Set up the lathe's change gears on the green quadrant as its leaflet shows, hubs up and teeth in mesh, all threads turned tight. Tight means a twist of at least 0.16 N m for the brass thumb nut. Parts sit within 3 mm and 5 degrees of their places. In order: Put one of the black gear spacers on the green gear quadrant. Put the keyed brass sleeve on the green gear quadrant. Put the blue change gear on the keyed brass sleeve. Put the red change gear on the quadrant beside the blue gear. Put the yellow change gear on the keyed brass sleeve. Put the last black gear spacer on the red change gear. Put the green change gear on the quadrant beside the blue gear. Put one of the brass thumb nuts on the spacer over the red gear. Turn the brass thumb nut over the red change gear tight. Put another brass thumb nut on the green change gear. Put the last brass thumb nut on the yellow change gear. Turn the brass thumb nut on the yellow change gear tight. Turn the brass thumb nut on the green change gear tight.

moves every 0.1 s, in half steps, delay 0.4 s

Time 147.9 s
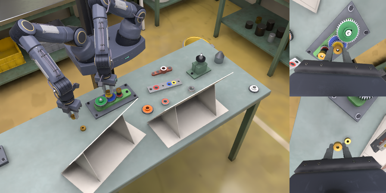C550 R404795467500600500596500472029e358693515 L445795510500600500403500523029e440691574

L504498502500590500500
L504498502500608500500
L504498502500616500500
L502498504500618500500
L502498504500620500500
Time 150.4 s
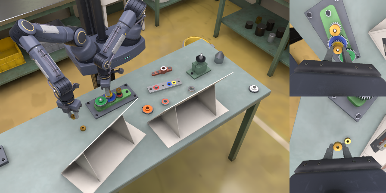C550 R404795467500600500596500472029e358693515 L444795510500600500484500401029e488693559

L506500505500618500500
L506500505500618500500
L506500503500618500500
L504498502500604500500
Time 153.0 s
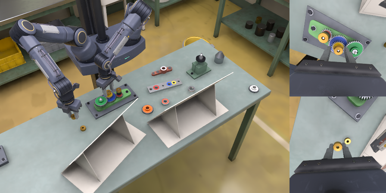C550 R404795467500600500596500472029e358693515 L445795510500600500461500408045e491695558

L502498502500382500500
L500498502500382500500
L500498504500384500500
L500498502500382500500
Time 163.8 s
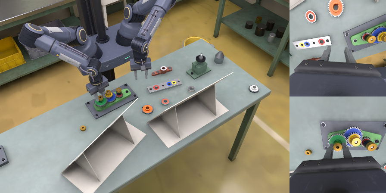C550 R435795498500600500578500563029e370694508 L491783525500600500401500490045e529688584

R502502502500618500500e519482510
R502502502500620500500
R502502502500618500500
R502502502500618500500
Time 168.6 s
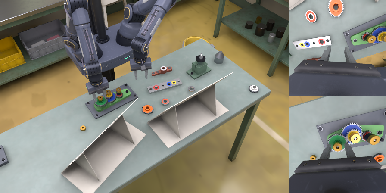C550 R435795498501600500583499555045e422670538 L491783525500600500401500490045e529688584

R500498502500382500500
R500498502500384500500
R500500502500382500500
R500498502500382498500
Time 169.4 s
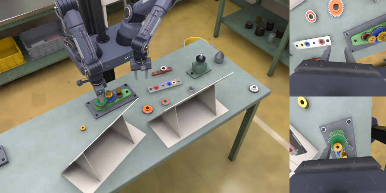C550 R435795498499600500440500580045e408670530 L491783525500600500401500490045e529688584

R500498502500382500500
R500498502500382500500
R500498502500382500500
R500500502500382500500
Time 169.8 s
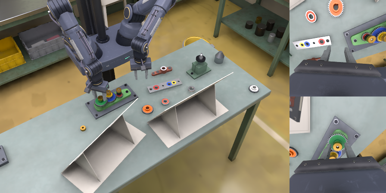C550 R435795498500600500400500509045e401671527 L491783525500600500401500490045e529688584

R500500502500382500500
R500500502500384500500
R500498502500382500500e472516483
R500498502500384500500
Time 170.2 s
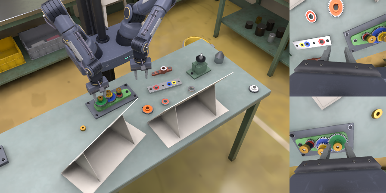C550 R435795498500600500428500430045e396673524 L491783525500600500401500490045e529688584

R500498502500382500500
R500498502500382500500
R500500502500382500500
R498500502500384500500
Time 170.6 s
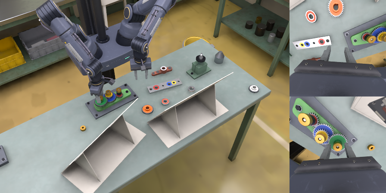C550 R435795498500600500505500400045e390676521 L491783525500600500401500490045e529688584

R500498502500384500500
R500498504500384500500
R500498502500382500500
R500500502500384498500
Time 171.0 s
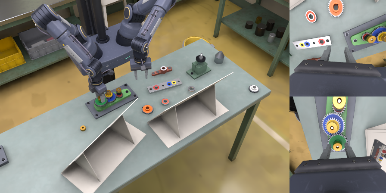C550 R435795498500600500579500438045e386678518 L491783525500600500401500490045e529688584

R500500502500396498500e474522481
R500498502500416500460
R500498502500450500460
R500498502500482500460
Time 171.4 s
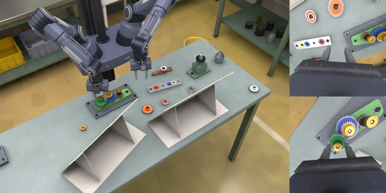C550 R435795498500600500598500518045e381681516 L491783525500600500401500490045e529688584

hold
R500498502500500500466
hold
hold
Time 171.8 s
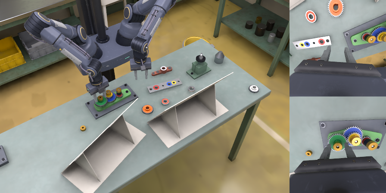C550 R435795498500600500577500564041e378684514 L491783525500600500401500490045e529688584

hold
R500498502500530500500
R500498502500560500500
R500498502500588500500e513492507
R500498502500606500500
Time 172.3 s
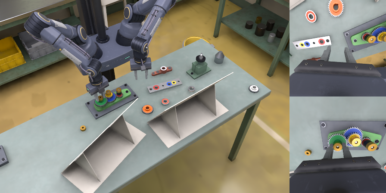C550 R435795498500600501577500564029e378684514 L491783525500600500401500490045e529688584

R500498502500618500500
R500498502500618502500
R500498502500616502500
R500498502500616500500
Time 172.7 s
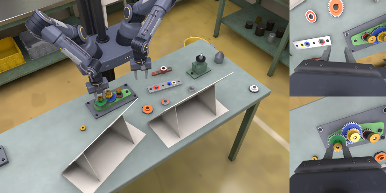C550 R435795498500600501598500521029e381682515 L491783525500600500401500490045e529688584

R500498502500616502500
R500498502500618502500
R500498502500618500500
R500498502500618500500
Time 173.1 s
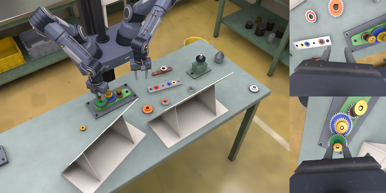C550 R435795498500600500580500440029e386678518 L491783525500600500401500490045e529688584

R500498502500616500500
R500498502500616500500e519492508
R500498502500616500500
R500498502500616500500
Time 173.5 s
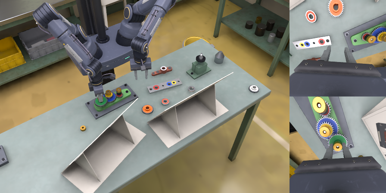C550 R435795498500600500507500400029e391675521 L491783525500600500401500490045e529688584

R500498502500616500500
R500498502500618500500
R500498502500618500500
R500498502500618500500
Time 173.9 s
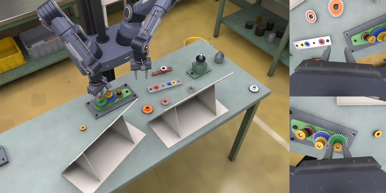C550 R435795498500600500430500428029e395673523 L491783525500600500401500490045e529688584

R500498502500616500500
R500498502500618500500
R500498502500616500500
R500498502500618500500
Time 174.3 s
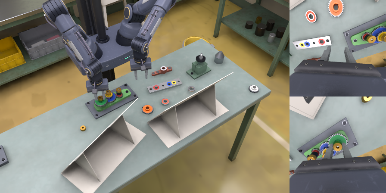C550 R435795498500600500400500506029e401671527 L491783525500600500401500490045e529688584

R500498502500618500500e531498513
R500498502500614500500
R500500502500618500500
R500500502500618500500
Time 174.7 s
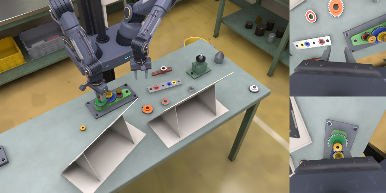C550 R435795498500600500439500580029e408670530 L491783525500600500401500490045e529688584

R500498502500618500500
R500500502500614500500
R500500504500602500500e561508530
R500500502500586500516e575514538
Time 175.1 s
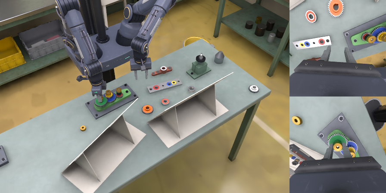C550 R435795498500600500519500598029e415669534 L491783525500600500401500490045e529688584

R500498502500550500500
hold
R500498502500502500500
hold
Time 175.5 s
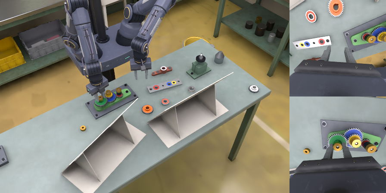C550 R435795498500600500583500556029e428671540 L491783525500600500401500490045e529688584

hold
hold
hold
R498500502500470500500e508502501
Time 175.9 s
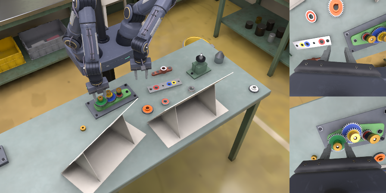C550 R435795498500600500590500543045e430671542 L491783525500600500401500490045e529688584

R498500502500440500500
R500500502500410500500
R500498502500392500500
R498498502500384500500
R498498502500384500500
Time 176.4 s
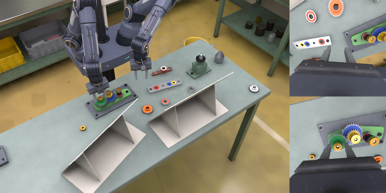C550 R435795498500600500580500560045e430671541 L491783525500600500401500490045e529688584

R500498502500384500500
R500498502500382500500
R500498502500382500500
R500498502500384500500
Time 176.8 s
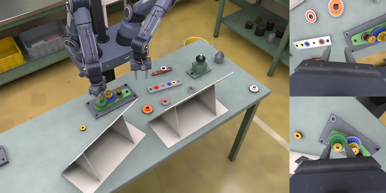C550 R435795498500600500512500599045e421670537 L491783525500600500401500490045e529688584

R500500502502384500500
R498500502502386500500
R498498502500384500500
R500498502500384500500
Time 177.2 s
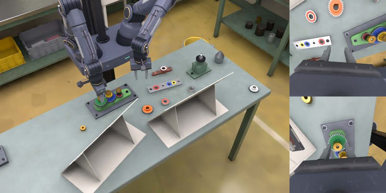C550 R435795498500600500432500573045e413669533 L491783525500600500401500490045e529688584

R500498502500382500500
R500498502500384500500
R500498502500386500500
R500500502500384500500
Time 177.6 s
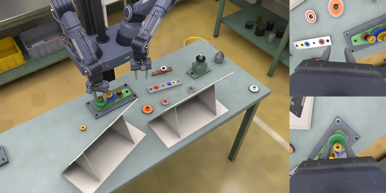C550 R435795498500600500400500498045e405670529 L491783525500600500401500490045e529688584

R500500502500382500500
R500498502502384500500
R500498502500382500500
R498498502500382500500
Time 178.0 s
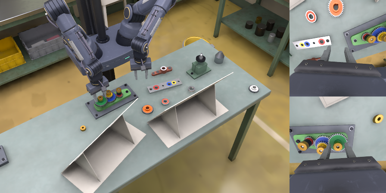C550 R435795498500600500436500423045e399672525 L491783525500600500401500490045e529688584

R500500502500382500500
R500500502500382500500
R500500502500382500500
R500498502500384500500
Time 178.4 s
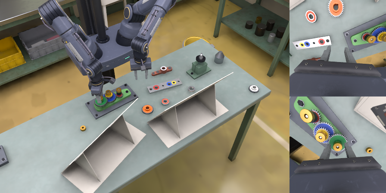C550 R435795498500600500515500401045e394674522 L491783525500600500401500490045e529688584

R500498502500380500500
R500498502500382500500
R500498502500384500500
R500498502500388500500
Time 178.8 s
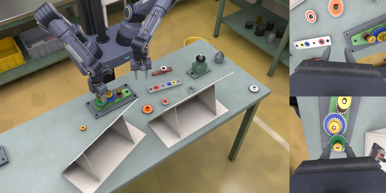C550 R435795498500600500585500447045e389677519 L491783525500600500401500490045e529688584

R500500502500398500500e472522481
R500500504500416500460
R498500502500448500460
R500498502500482500460
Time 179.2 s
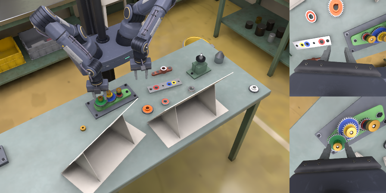C550 R435795498500600500596500529045e384679517 L491783525500600500401500490045e529688584

hold
hold
R500498502500500500468
hold
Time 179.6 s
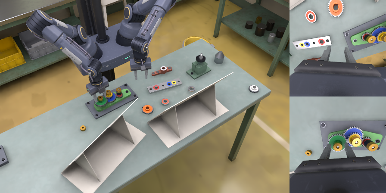C550 R435795498500600500577500564045e381682515 L491783525500600500401500490045e529688584

hold
R500498502500528500500
R500498502500560500500
R500498502500588500500
R500498502500608500500
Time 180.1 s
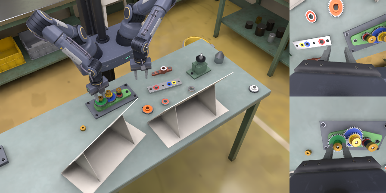C550 R435795498500600500577500564029e381682515 L491783525500600500401500490045e529688584

R500498502500616500500
R500498502500618500500
R500498502498616500500
R500498502498618500500
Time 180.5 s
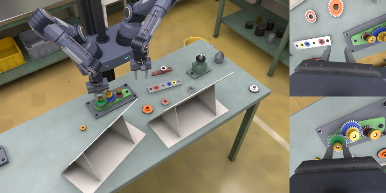C550 R435795498500600500599500511029e384680517 L491783525500600500401500490045e529688584

R500498502500616500500
R500498502500616500500
R500498502500618500500
R500498502500620500500
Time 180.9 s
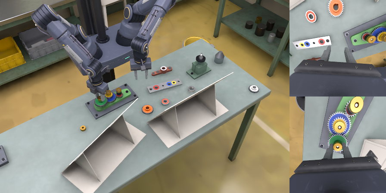C550 R435795498500600500573500432029e389677520 L491783525500600500401500490045e529688584

R500498502500618500500
R500498502500618500500
R500498502500618500500
R500498502500618502500
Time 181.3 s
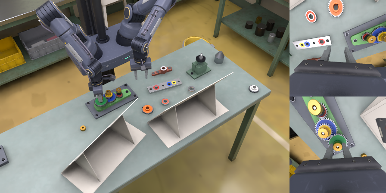C550 R435795498500600500498500400029e394674522 L491783525500600500401500490045e529688584

R500498502500618502500
R500498502500620500500
R500498502498620500500
R500498502500614502500
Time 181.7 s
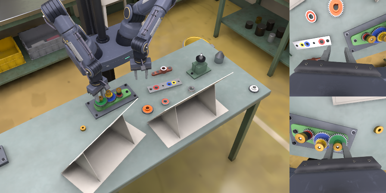C550 R435795498500600500423500436029e399672525 L491783525500600500401500490045e529688584

R500498502500618500500e529496513
R500498502500620500500
R500498502500618502500
R500498502500618502500
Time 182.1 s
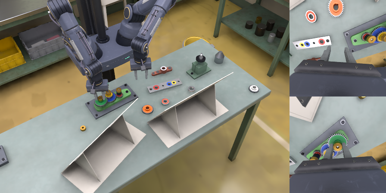C550 R435795498500600500401500516029e406671529 L491783525500600500401500490045e529688584

R500498502500618502500
R500498502500616500500
R500498502500618500500
R500498502500616502500
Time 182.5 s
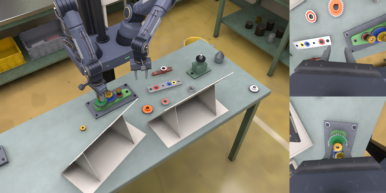C550 R435795498500600500448500585029e413670532 L491783525500600500401500490045e529688584

R500498502500614502500e540506518
R500498502500612500500
R500498502500604500500
R500498502500584500516e554512526
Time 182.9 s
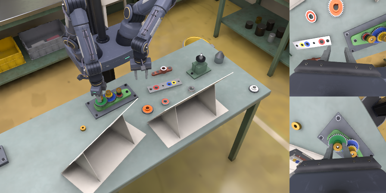C550 R435795498500600500530500595029e421670537 L491783525500600500401500490045e529688584

R500498502500550500500
hold
hold
hold
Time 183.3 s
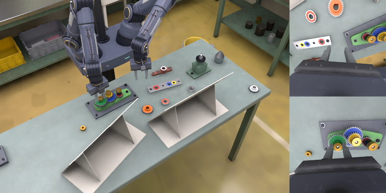C550 R435795498500600500586500550029e430671541 L491783525500600500401500490045e529688584

hold
hold
hold
R498500502500472500500
R498500502500440500500
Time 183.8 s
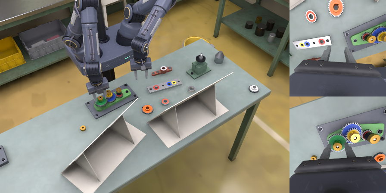C550 R435795498500600500590500543045e432672542 L491783525500600500401500490045e529688584

R498498502500412500500
R500498502500394500500
R500498502500386500500
R500498502500384500500
R500498502500382498500
